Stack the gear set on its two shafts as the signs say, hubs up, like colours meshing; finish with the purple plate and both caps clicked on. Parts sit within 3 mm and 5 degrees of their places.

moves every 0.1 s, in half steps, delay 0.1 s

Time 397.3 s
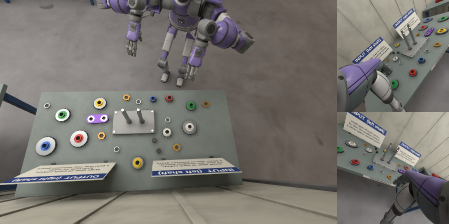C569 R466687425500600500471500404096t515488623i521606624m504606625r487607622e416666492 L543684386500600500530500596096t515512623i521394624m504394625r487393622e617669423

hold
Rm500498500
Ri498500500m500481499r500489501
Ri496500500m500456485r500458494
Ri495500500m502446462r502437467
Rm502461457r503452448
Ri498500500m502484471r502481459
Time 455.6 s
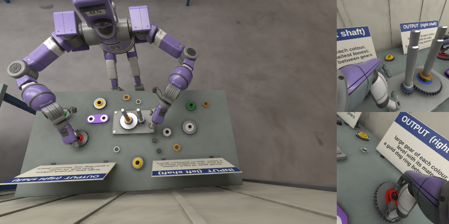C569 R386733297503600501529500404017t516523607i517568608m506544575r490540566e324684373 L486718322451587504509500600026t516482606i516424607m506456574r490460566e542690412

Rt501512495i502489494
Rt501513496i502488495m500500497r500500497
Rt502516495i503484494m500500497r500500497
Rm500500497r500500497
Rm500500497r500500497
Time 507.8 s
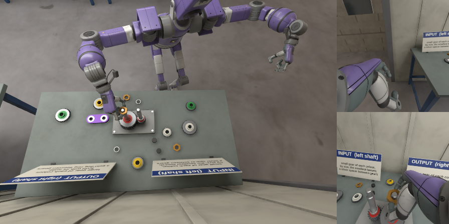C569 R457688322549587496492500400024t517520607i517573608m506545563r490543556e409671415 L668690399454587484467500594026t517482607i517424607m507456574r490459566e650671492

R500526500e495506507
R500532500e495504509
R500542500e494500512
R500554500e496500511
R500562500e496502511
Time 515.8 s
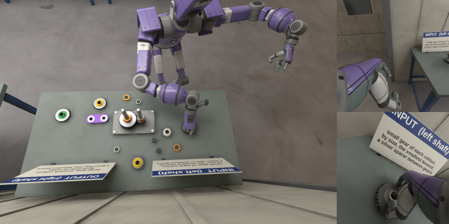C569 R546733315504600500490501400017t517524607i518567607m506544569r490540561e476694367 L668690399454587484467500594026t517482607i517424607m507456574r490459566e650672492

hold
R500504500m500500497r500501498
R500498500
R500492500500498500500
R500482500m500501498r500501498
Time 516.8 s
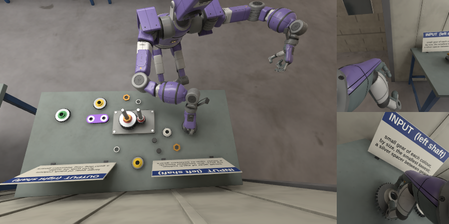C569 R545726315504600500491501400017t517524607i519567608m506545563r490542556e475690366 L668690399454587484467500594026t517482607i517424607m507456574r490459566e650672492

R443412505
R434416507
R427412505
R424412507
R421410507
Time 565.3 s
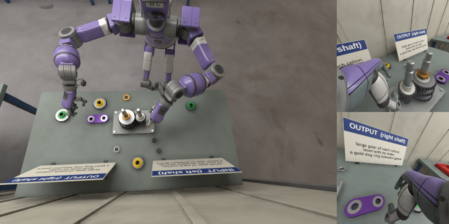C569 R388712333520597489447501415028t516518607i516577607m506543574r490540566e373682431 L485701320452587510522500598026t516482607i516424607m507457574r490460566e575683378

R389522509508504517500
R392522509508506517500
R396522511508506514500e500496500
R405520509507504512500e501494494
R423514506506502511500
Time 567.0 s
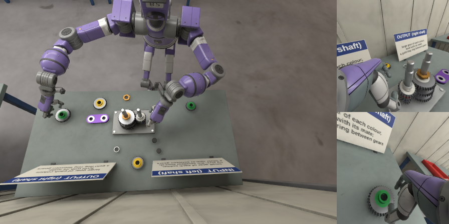C569 R353725334503600498442500418028t516517607i516577607m506543574r490540566e373682430 L485701320452587510522500598026t516482607i516424607m507457574r490460566e575683378

R512542490498500501500
R505534496
R502518499
hold
hold
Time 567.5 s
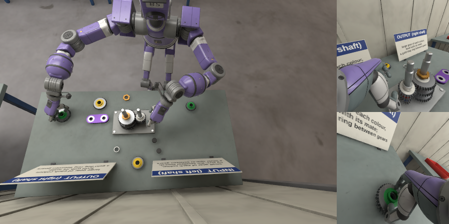C569 R355733332502600498442500418027t516518606i516577607m506543574r490540566e375686429 L485701320452587510522500598026t516482607i516424607m507457574r490460566e575683378

Rt500499500
Rt500502500i500498500
Rt501508500i501492500
Rt502512500i502488501
Ri501489501
Rt501501500i500500499
Rt500503498i500495497m500500497r500500498
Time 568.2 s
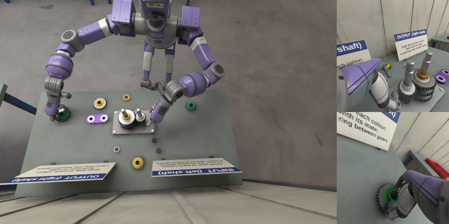C569 R355733332502600497442499418017t516524607i517568608m506543574r490540566e375686429 L485701320452587510522500598026t516482607i516424607m507457574r490460566e575683378

R498506501t501509496i502490494r500500497
Rt501511497i502489495m500500497r500500497
Rt501513496i502485494m500500497r500500497
Rt501514495m500500497r500500497
Ri503485494m500500497r500500497
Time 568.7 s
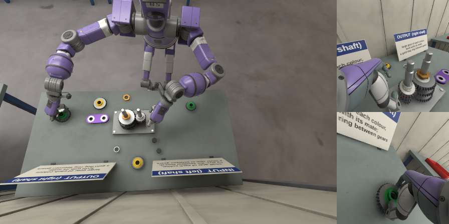C569 R355733332503600498442500418017t517524606i517568607m506543569r490540561e375686429 L485701320452587510522500598026t516482607i516424607m507457574r490460566e575683378

Rm500500497r500500497
hold
Rm500500497r500501497
R500498500
R500490500
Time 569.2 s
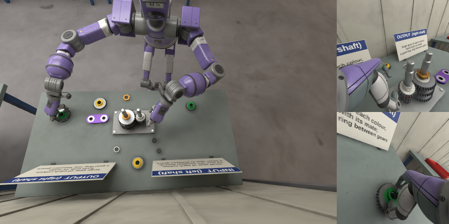C569 R355733332502600498442500418016t517525606i518568607m506543565r490541557e375686429 L485701320452587510522500598026t516482607i516424607m507457574r490460566e575683378

R500478500m500501498r500501499
R502466499
R507452499500498500500
R519442498500496500500
R535434495499492498500
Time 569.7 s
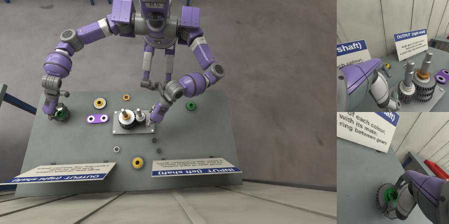C569 R356725332502600498443500418017t517524607i518568608m506544563r490542556e374683428 L485701320452587510522500598026t516482607i516424607m507457574r490460566e575683378

R551432493499488498500
R568432492500482500500
R584430489500478500500
R592430488500476500500
R597430487500476500500
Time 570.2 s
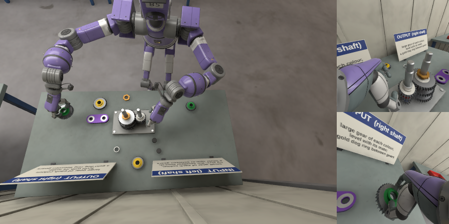C569 R372710330503600498455500411017t517524607i518568608m506544563r490542556e375680427 L485701320452587510522500598026t516482607i516424607m507457574r490460566e575683378

R600428487500474500500
R598430488500476500500
R597432489500476500500
R600430487502474499500e526472459
R595432488502474499500e529468456
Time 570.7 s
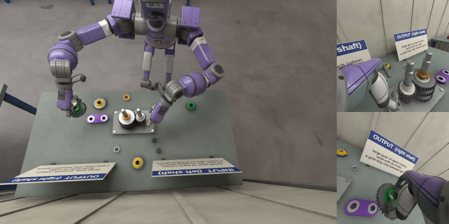C569 R397693327503600499475499403017t517524607i518568608m506544563r490542556e379676418 L485701320452587510522500598026t516482607i516424607m507457574r490460566e575683378

R595432488499474498500 Le503492500
R591442489500474500500
R594446489500474500500
R600458487500476500500
R602468487499478498500
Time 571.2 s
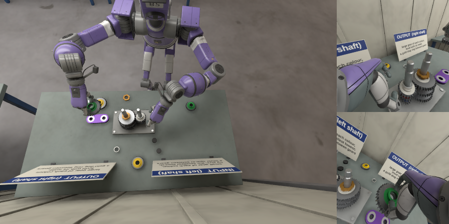C569 R421678324503600500499500400017t517524607i518568608m506544563r490542556e387668407 L485701320452587510522500598026t516482607i516424607m507457574r490460566e575682378

R598480488500480500500
R594488489500482500500
R578496492500486500500
R563500493499490498500
R537500496499494498500
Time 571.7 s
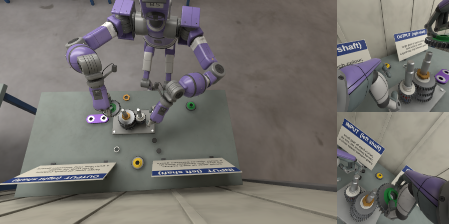C569 R446676321503600500515500401017t517524607i518568608m506544563r490542556e400665396 L485701320452587510522500598026t516482607i516424607m507457574r490460566e575682378

R519498498502496499500
R507496499
hold
hold
hold
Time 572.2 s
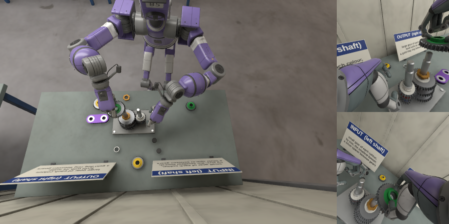C569 R448676321503600501516500401017t517524607i518568608m506544563r490542556e401665395 L485701320452587510522500598026t516482607i516424607m507457574r490460566e575682378

hold
hold
hold
R503496500
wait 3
R512498503
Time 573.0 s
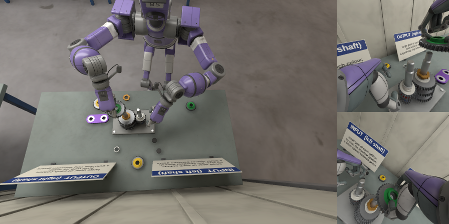C569 R449676321503600501516500401017t517524607i518568608m506544563r490542556e401665395 L485701320452587510522500598026t516482607i516424607m507457574r490460566e575682378

R525500506
R533502507
R529502508
R517510505
R507520502
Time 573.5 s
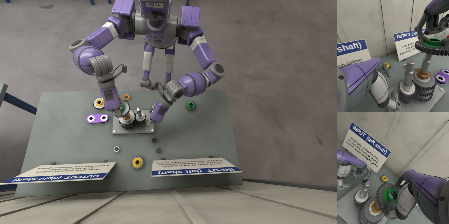C569 R454677322503600501516500401017t517524607i518568608m506544563r490542556e403665393 L485701320452587510522500598026t516482607i516424607m507457574r490460566e575682378

R501532502
R500540500499498498500
R500548500
R500552500500500500500
R501534502
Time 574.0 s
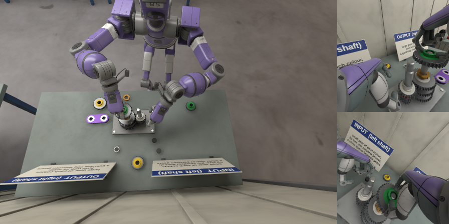C569 R455687322504600500517500401017t517524607i518568608m506544563r490542556e401672395 L485701320452587510522500598026t516482607i516424607m507457574r490460566e575682378

hold
hold
R503504498501500489500t501516493i502484491m500500501r500501500
R502508493504500476500t501517493i502483491
R502512493505500471500i503483491
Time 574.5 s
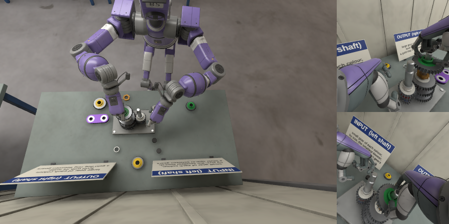C569 R455690322506600501517500401017t517524607i517568608m506545562r490542556e400673395 L485701320452587510522500598026t516482607i516424607m507457574r490460566e575682378

R502512493505500471500
R503512495505500471500
R503512495505500471500
R505514496503500472500
R505514496503500475500
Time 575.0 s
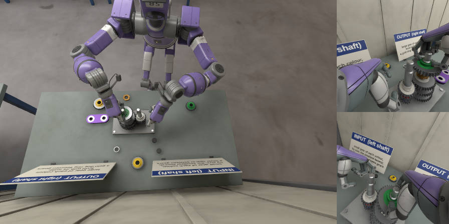C569 R456693322531595505517500401017t516523608i517567608m506545563r490543556e396680398 L485701320452587510522500598026t516482607i516424607m507457574r490460566e575682378

R506518495504500476500
R506520495504498479500
R507526497
R507528497501500494500
R507520497
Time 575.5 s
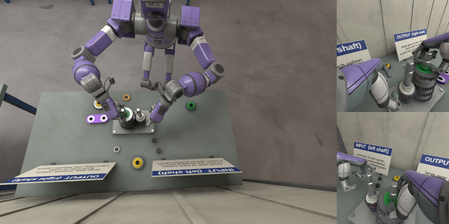C569 R456698322547588508517500401018t516523608i517566608m506545563r490543556e394686401 L485701320452587510522500598026t516482607i516424607m507457574r490460566e575682378

hold
hold
R504504502t502514494i502488494
R502502506t501505498i501496498
Rt500499500i500501500
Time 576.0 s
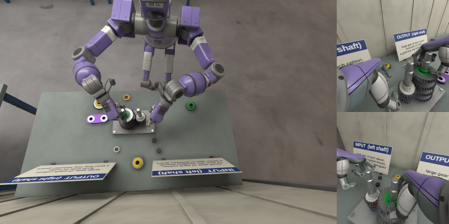C569 R456700322548587507516499401017t516524608i517567608m506545563r490543556e393688402 L485701320452587510522500598026t516482607i516424607m507457574r490460566e575682378

R497498502t500498500
R480484498t500497500i500501500
R459470494t500497500i500502500
R440470492t499495500i499506500m500499502r500499502
R433480490t499495500i499508500m500499506r500499505
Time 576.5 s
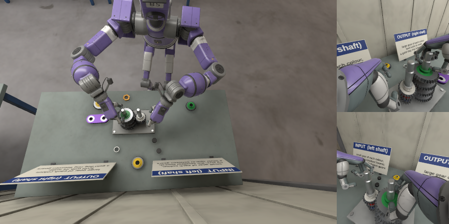C569 R453697322548587508517500401021t516521607i517569608m506545563r490543556e392686403 L486701320452587510522500598026t516482607i516424607m507457574r490460566e575682378

R458492492t500497500m500498507r500499505
R482498497t501500499m500499507r500499506
Rm500500505r500499505
Rr500499504
Rm500501502 L504502502t500501500i500499500
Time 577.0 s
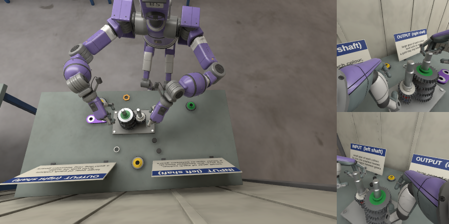C569 R444695320548587508517500401028t516517607i516577608m506543573r490541565e391684404 L485701320452587510522500598026t516482607i516424607m507457574r490460566e575682378

L526508510
Rm500500501 L553514519502502499500
L578520527502504499500
L590524533500506500500
L596526536500506500500
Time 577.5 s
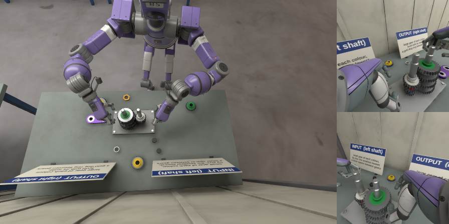C569 R444695320548587508517500401028t516517607i516577608m506544574r490540566e391684404 L497704325453587512523500597028t516483607i516423607m507457574r490460566e588684386

L596524536500506500500
L597526535502506499500
L597526535502506499500e570492575
L594526535500506500500
L597524535500506500500
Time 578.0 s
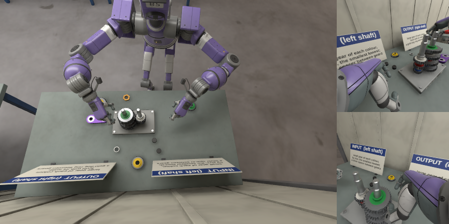C569 R444695320548587508517500401028t516517607i516577608m506544574r490540566e391685404 L522711334454588513528500596028t516483607i516423607m507457574r490460566e606684405

L594526535502506499500
L597526535502506499500
L594526535
L596526533500504500500
L586522531500506500500
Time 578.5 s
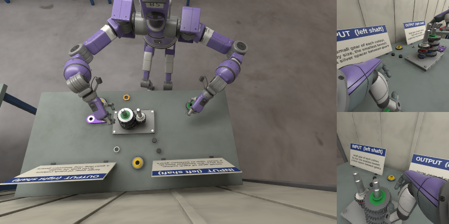C569 R444695320548587508517500401028t516517607i516577608m506544574r490540566e391685404 L544716342454588515532500595028t516483607i516423607m507457574r490460566e615681420

L570518526
L540510514
L515506506
hold
hold
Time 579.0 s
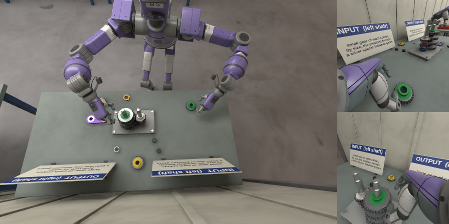C569 R444695320548587508517500401028t516517607i516577608m506544574r490540566e391685404 L558720348455588516534500594028t516483607i516423607m507457574r490460566e618677431

hold
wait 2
L481518508
L461536516503502500500
L457550519
L466548515
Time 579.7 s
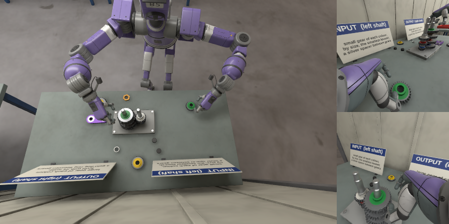C569 R444695320548587508517500401028t516517607i516577608m506544574r490540566e391685404 L553725350455587518535499594028t516483607i516423607m507457574r490460566e618679430

L479542509
L493534503
L500520500
hold
L501506502500500500500
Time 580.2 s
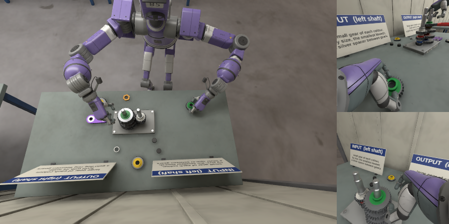C569 R443695321548587508517500401028t516517607i516577608m506544574r490540566e391684404 L550733351455587518535499594028t517483607i516423607m507457574r490460566e617680429

Lt499500500m499499500
hold
Lt499497500i500502501
Lt500491500i501508501
L500506500t500488500i501512501
Li501511500
Lt499502500i500502500
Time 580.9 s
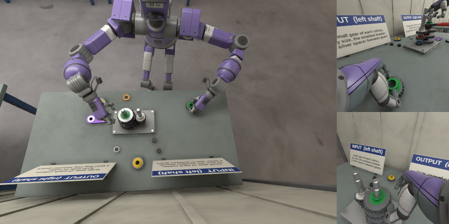C569 R444695321548587508517500401028t516517607i516577608m506544574r490540566e391685404 L550733351455587517535500594017t518476607i517432608m506456574r490460566e618680429

Lt499500499i500504498m501500499r500500499
Lt499495497i501508496m501500497r500500497
Lt500489497i502512495m500500497
Li502511495m500500497r500500497
Lt500487496i502515494m500500497r500500497
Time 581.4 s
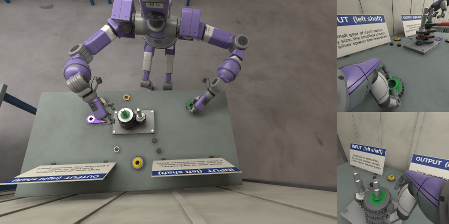C569 R443695320548587508517500401028t516517607i516577608m506544574r490540566e391685404 L550733351455587517535500594017t518476606i517432607m506456571r490460564e617680429

Lm500500497r500500497
Li503515494m500500497r500500497
hold
L501504502m500500497r500499497
L501494502
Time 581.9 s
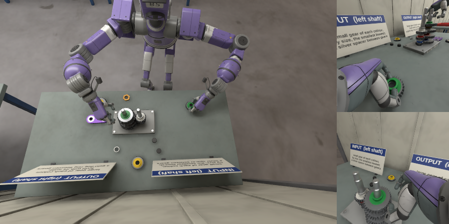C569 R443695320548587508517500401028t516517607i516577608m506544574r490540566e391685404 L550733351455587517535500594017t518476607i518433608m506456567r490460559e618680429

L498480501m500500497
L495460497t500489496i502513494m500499498r500499499
L489446496t501488495i502514493
L477436490t501487495i502515493r500499499
L463428483r500499499
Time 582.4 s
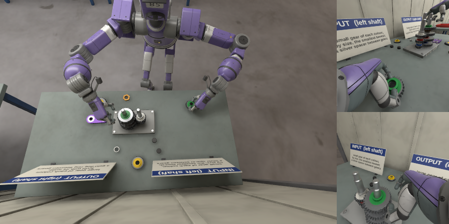C569 R444695320548587508517500401028t516517607i516577608m506544574r490540566e391685404 L548725351455587518535499594017t517476607i518433609m506455563r490458556e617679428

L450426476e484504451
R500500500 L438426473
L428426468
L425428467
L423428467
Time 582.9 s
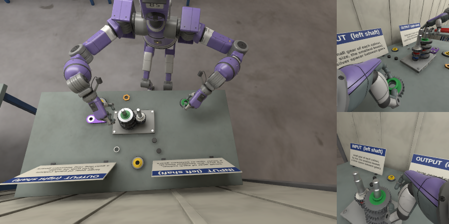C569 R444695320548587508517500401028t516517607i516577608m506544574r490540566e391685404 L534707344455587518535499594017t517476607i518433609m506455563r490457556e611681412

L421428468
L423430467
L423428467
L421428466
L423432467
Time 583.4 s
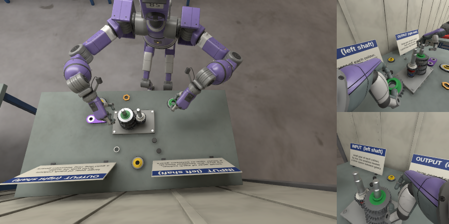C569 R444695320548587508517500401028t516517607i516577608m506544574r490540566e391685404 L514689336455587518535499594017t517476607i518433609m506455563r490457556e595678392

L417438467e424462440
L414448463e423462449
L413464462e420468454
L416480465e423476462
L423490467
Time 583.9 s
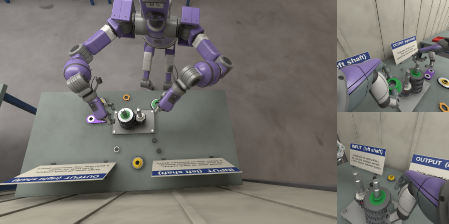C569 R444695320548587508517500401028t516517607i516577608m506544574r490540566e391684404 L492676326455587518535499594017t517476607i518433609m506455563r490457556e575669378

L438498473
L459500481
L480502491
L492500496
L496500498
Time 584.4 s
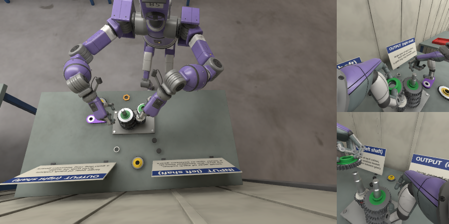C569 R444695320548587508517500401028t516517607i516577608m506544574r490540566e391684404 L480676321455587518535499594017t517476607i518433609m506455563r490457556e566668375

hold
hold
L500498500
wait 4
L488500504
L475502510t502487495
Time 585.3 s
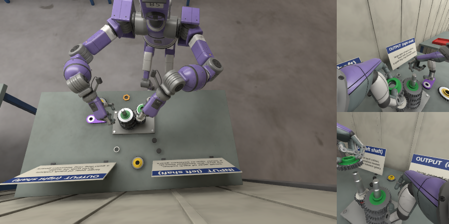C569 R444695320548587508517500401028t516517607i516577608m506544574r490540566e391684404 L479676321455587518535499594017t517476607i518433609m506455563r490457556e565668375

L466502512
L469504509
L482512507
L493524503
L500538500
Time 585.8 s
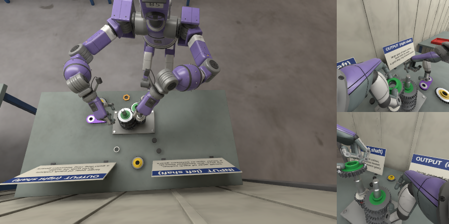C569 R444695320548587508517500401028t516517607i516577608m506544574r490540566e391684404 L473679323455587518535499594017t519476607i518433609m506455563r490457556e562669374

L500548500
L501558502
L503556500e512526503
L502538499e511518504
L500514500e503502500
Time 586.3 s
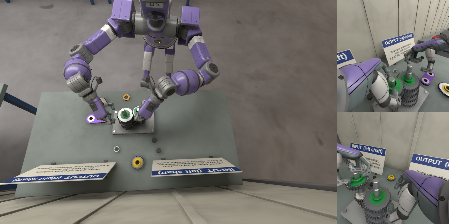C569 R444695320548587508517500401028t516517607i516577608m506544574r490540566e391684404 L473692323455587518535499594017t519476607i518433609m506455563r490457556e565676374

Le500498500
hold
hold
L500514500
L500530500
